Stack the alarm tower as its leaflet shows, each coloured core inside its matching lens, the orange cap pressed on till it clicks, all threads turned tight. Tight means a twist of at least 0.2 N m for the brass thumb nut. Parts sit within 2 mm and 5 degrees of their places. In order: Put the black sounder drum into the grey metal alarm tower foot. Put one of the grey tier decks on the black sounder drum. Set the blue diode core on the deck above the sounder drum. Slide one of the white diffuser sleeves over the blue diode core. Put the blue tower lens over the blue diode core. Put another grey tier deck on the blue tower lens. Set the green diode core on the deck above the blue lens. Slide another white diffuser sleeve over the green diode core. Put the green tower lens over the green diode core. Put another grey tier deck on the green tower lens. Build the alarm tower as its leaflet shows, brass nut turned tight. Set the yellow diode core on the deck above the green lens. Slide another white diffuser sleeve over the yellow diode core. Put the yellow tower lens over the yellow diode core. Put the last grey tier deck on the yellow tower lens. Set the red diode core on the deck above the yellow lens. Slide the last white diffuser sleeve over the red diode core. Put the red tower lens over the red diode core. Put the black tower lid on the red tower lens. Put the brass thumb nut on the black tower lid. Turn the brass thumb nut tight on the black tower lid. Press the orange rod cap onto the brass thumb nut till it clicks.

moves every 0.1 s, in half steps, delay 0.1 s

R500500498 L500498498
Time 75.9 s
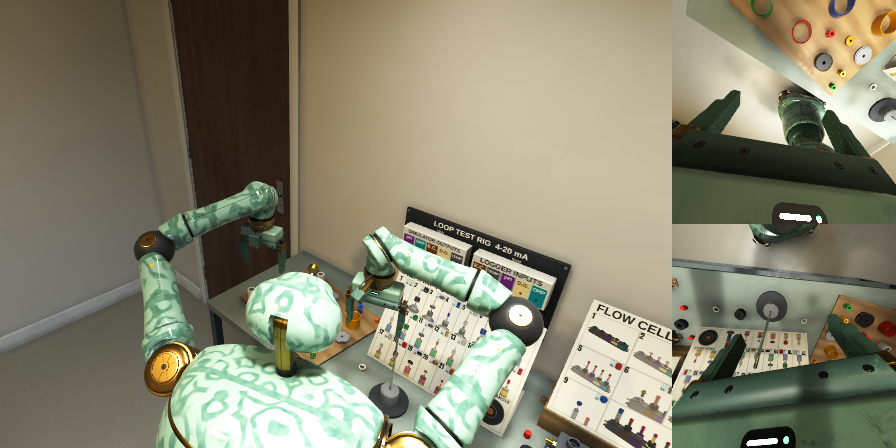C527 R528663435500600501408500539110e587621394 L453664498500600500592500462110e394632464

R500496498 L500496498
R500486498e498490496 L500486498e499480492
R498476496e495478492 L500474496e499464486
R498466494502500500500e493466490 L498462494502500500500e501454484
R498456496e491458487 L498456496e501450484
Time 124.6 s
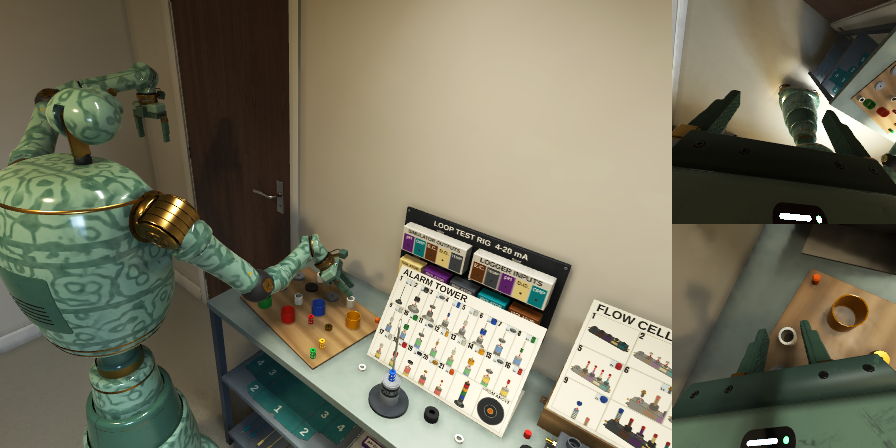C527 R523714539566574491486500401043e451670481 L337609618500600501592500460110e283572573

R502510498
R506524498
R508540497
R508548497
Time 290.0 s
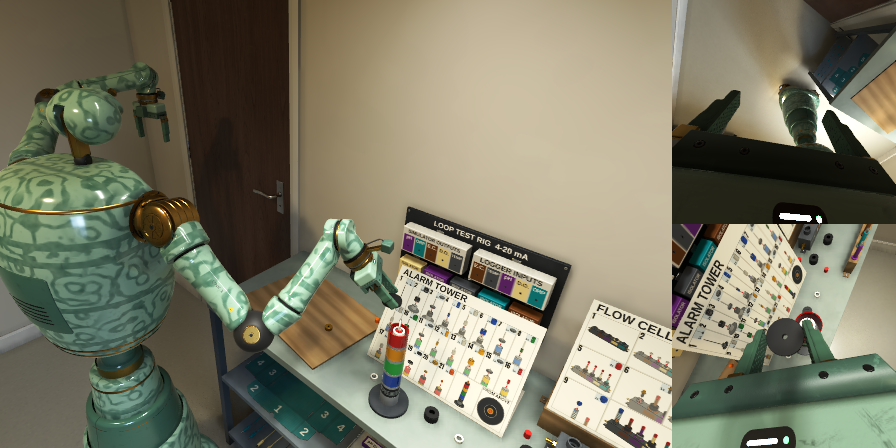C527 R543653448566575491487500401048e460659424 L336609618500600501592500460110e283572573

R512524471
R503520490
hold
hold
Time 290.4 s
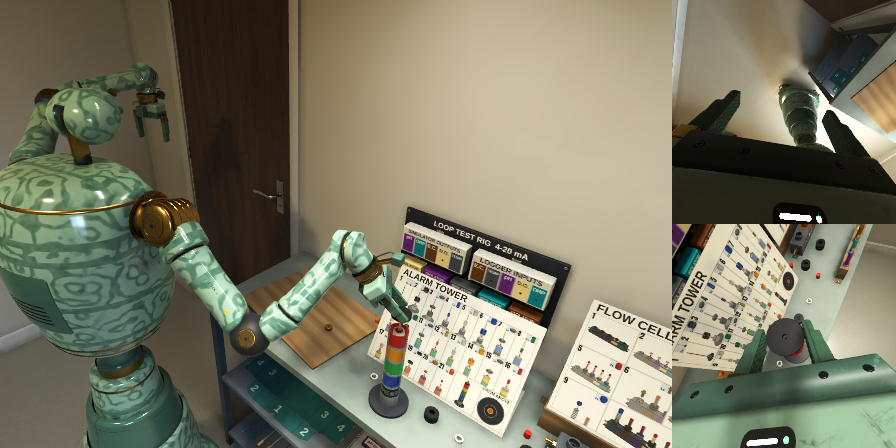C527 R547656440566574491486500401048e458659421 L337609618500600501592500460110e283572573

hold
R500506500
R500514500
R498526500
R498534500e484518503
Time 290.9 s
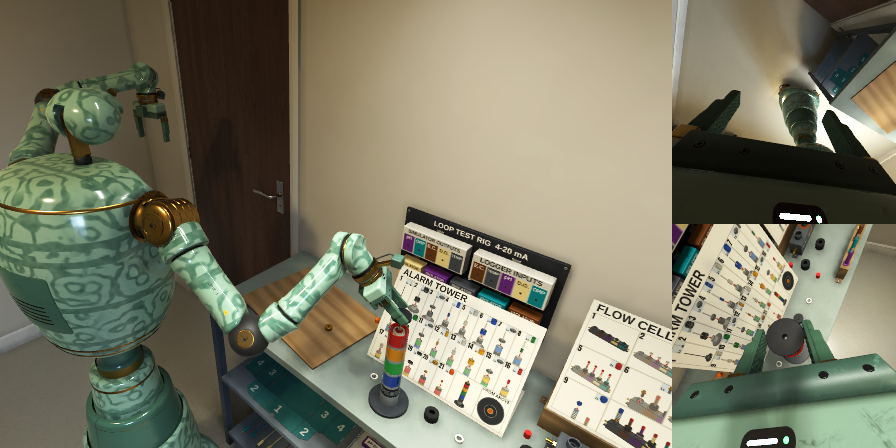C527 R547657440566574491486500401048e458659421 L337609618500600501592500460110e283572573

R500534500
R500530500
R498522500
R498514498
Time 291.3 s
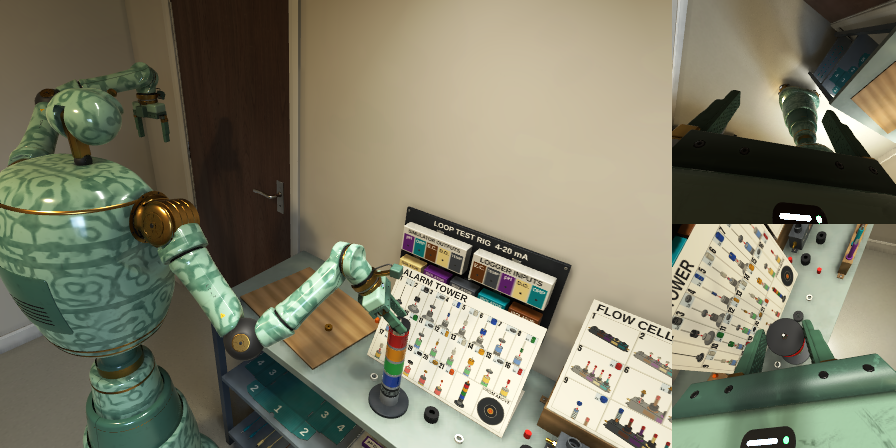C527 R547664440566575491486500401048e455662421 L337609618500600501592500460110e283572573

hold
R500502500
hold
hold
R500500500500500500516
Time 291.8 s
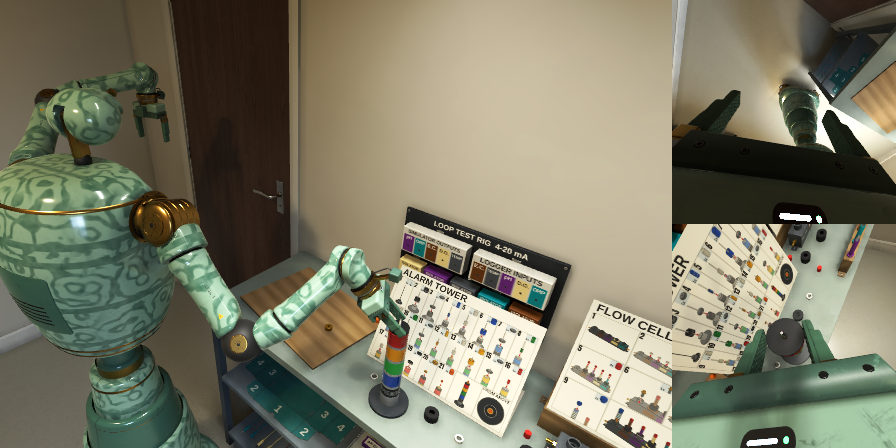C527 R547666440566574491486500401048e454663421 L336609618500600501592500460110e283572573

hold
hold
hold
R496498500
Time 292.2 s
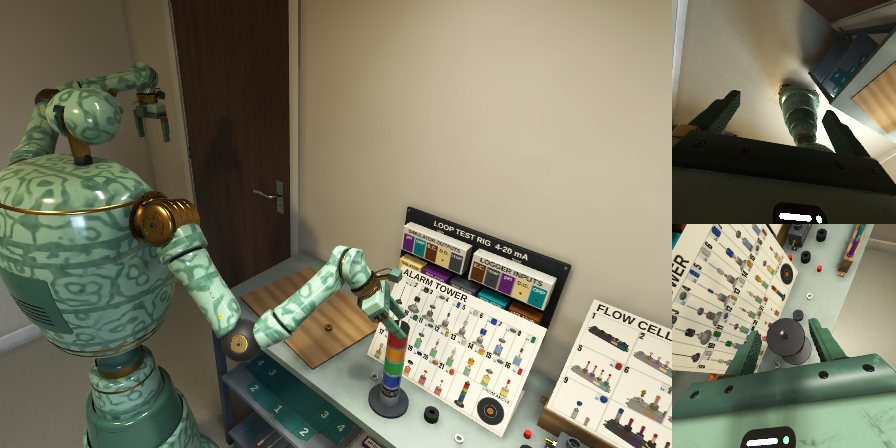C527 R547666441566574491486500401064e454663421 L337609618500600501592500460110e283572573

R482494501
R464488504500500500476
R437480514
R419482525
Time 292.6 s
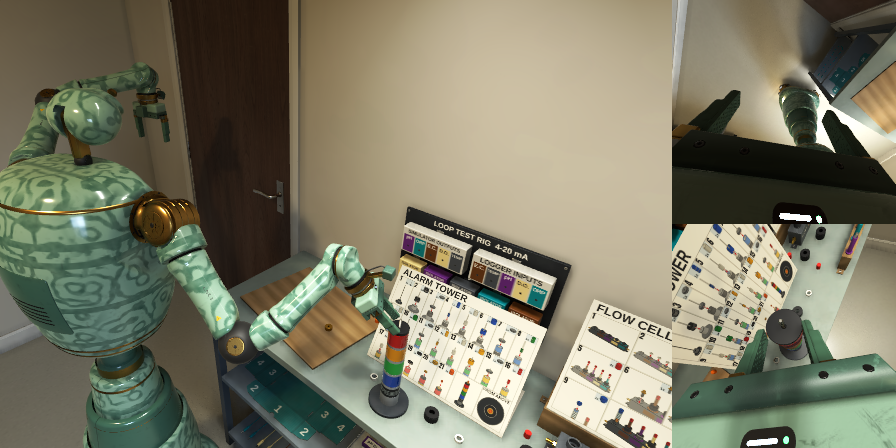C527 R542664441566574491486500401040e452664421 L337609618500600501592500460110e283572573

R425508549e463534518
R441540574
R453560587
R458564589
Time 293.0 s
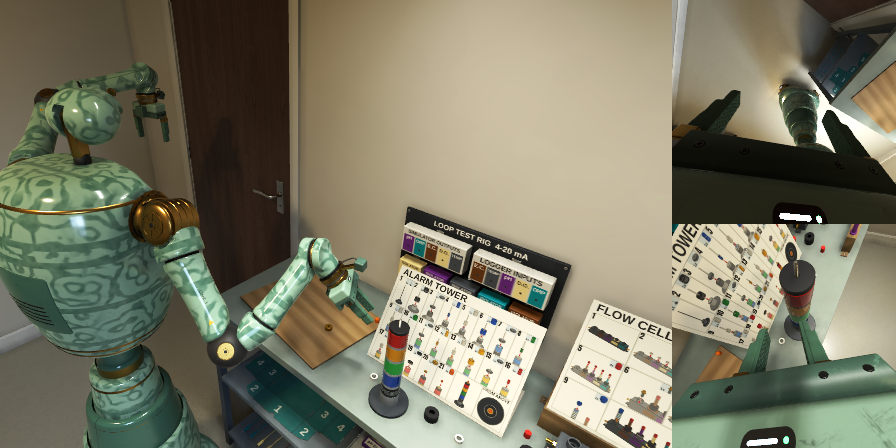C527 R528668453567574490486500401040e445670424 L336609618500600501592500460110e283572573

R460564589
R458564589502498500500
R460564589
R459564587
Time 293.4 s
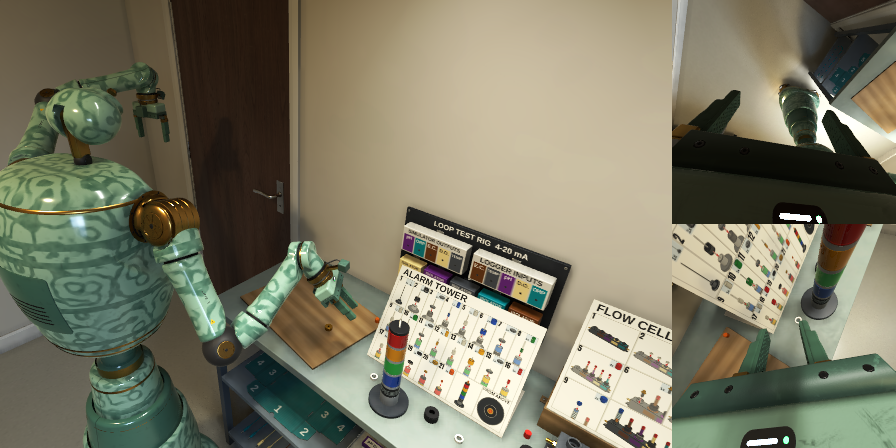C527 R519682472567574491486500401040e440675429 L336609618500600501592500460110e283572573

R459564587500498502500e481522543
R458564589
R458564589
R459566587
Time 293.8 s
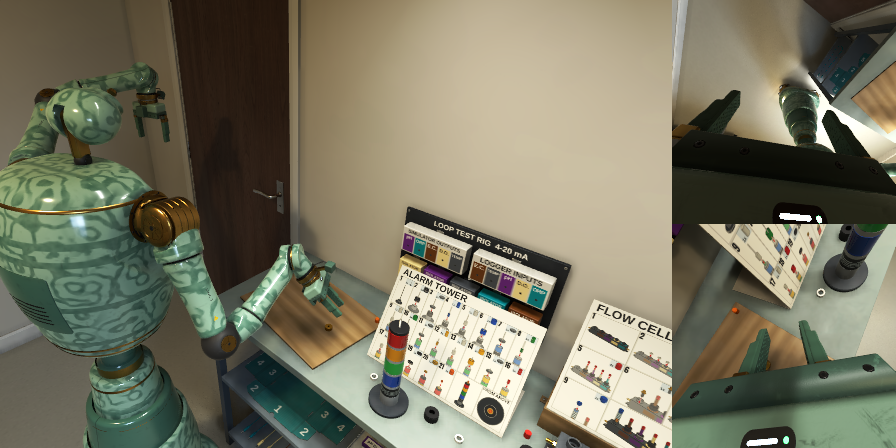C527 R511696491566574491487500401040e436680438 L336609618500600501592500460110e283572573

R463568583
R469568572500498500500
R483558547
R497544520
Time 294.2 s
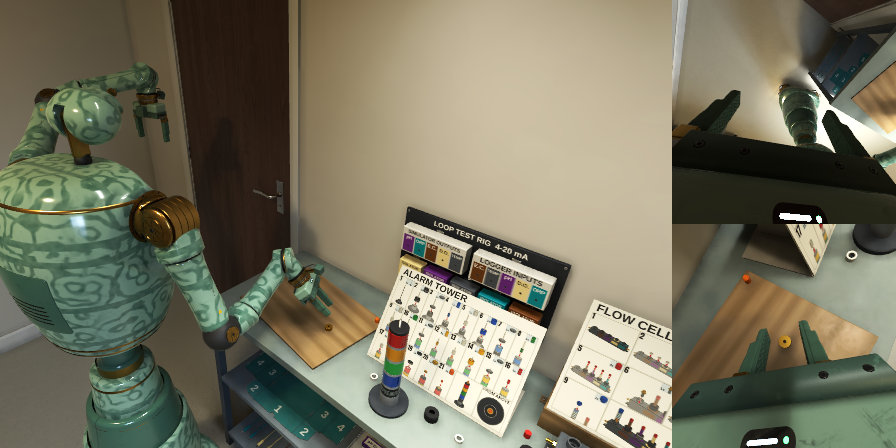C527 R504710507566574491487499401040e434682448 L336609618500600501592500460110e283572573

R502524504
R502508498
hold
hold
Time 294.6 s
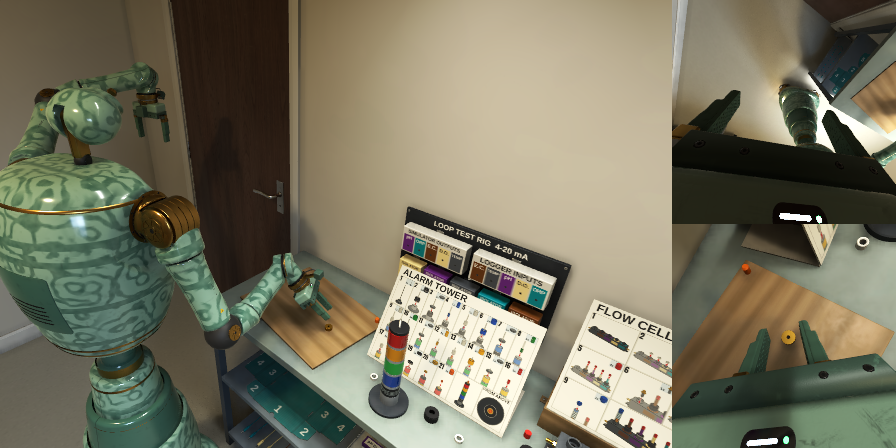C527 R504714508566574491487499401040e434682449 L337609618500600501592500460110e283572573

hold
hold
R504510498
R508524497
R510544497
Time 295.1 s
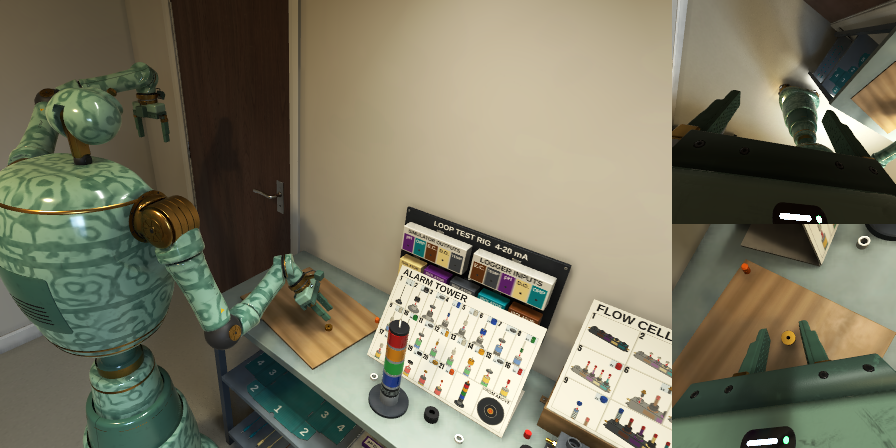C527 R505716508566574491487500401040e435682448 L336609618500600501592500460110e283572573

R508556499
R504548498
R502532498
R500520500502500500500
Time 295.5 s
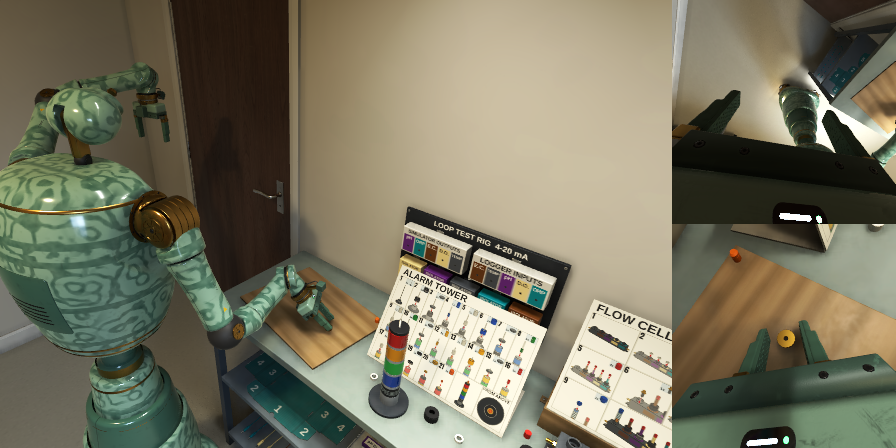C527 R506726508566574491487500401040e437681448 L337609618500600501592500460110e283572573

R498512500
hold
hold
R500500500500500500481
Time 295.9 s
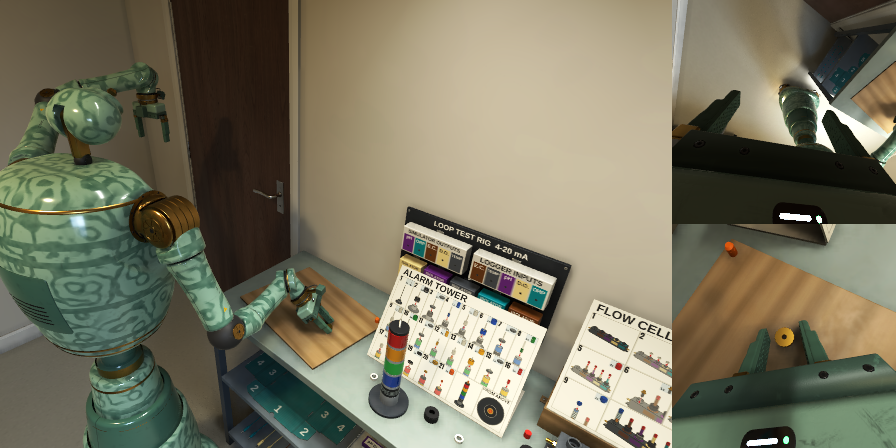C527 R506728508566574492487500401040e437681448 L336609618500600501592500460110e283572573

hold
hold
hold
R500496500
R500484500500500500497
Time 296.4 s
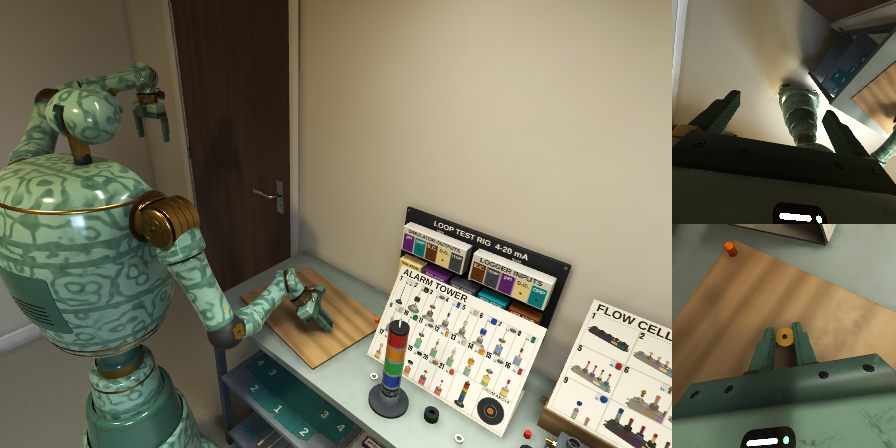C527 R506728508566574491487500401023e437681448 L336609618500600501592500460110e283572573

R500464500
R500436498
R504412494500498500500
R515404479500496500500
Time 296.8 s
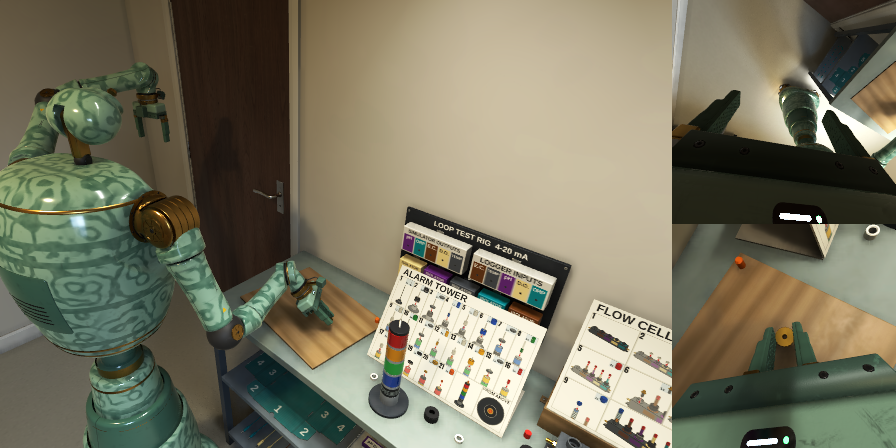C527 R506718508566574492488500401023e436681448 L337609618500600501592500460110e283572573

R526408460500492500500
R534418444500490500500
R542426435500488500500
R544428431500488500500
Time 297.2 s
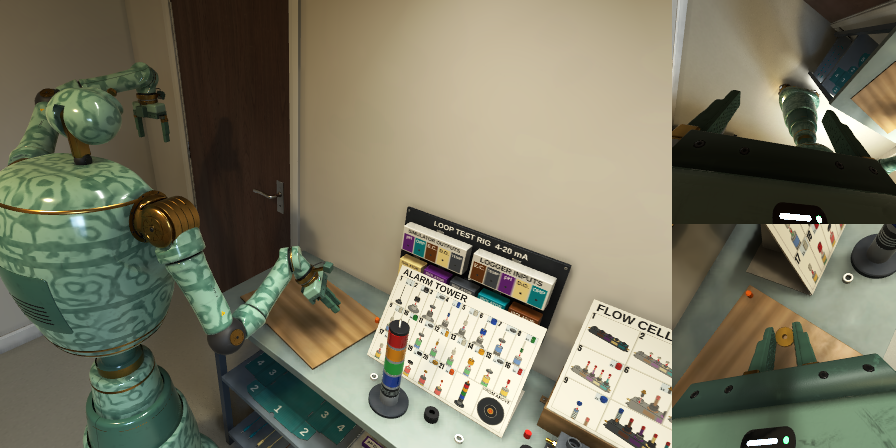C527 R511700499567575496494500400023e439680442 L337609618500600501592500460110e283572573

R544428429500490498500
R544428429500492498500e521476455
R544430429e520476467
R544428429e522476475
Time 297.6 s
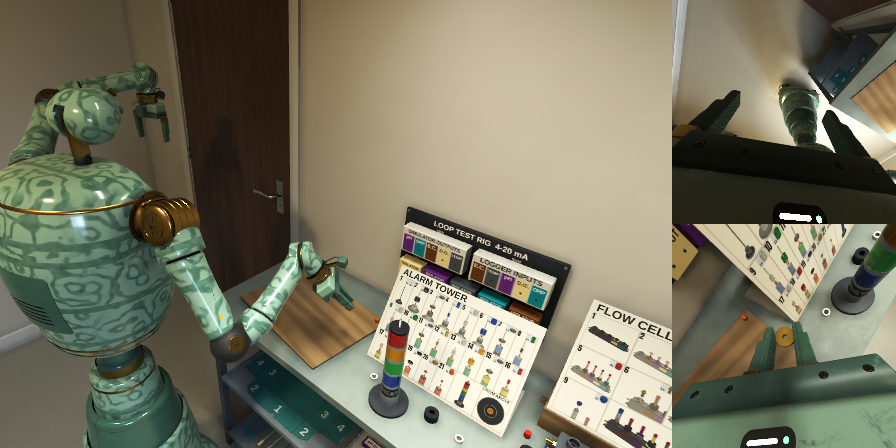C527 R521685484567574501501501400023e444674430 L336609618500600501592500460110e283572573

R544428429500502500500e525476480
R543428427498506500500
R543428427498510500500
R544428429500512500500
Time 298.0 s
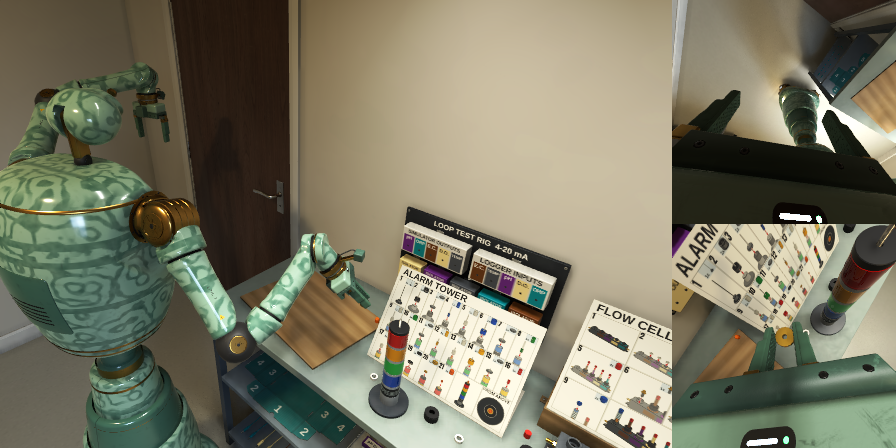C527 R530670469567574500499500400023e449669426 L336609618500600501592500460110e283572573

R543428427500514500500
R543430425500516500500
R545438425500514498500
R547462423500510498500e522474493
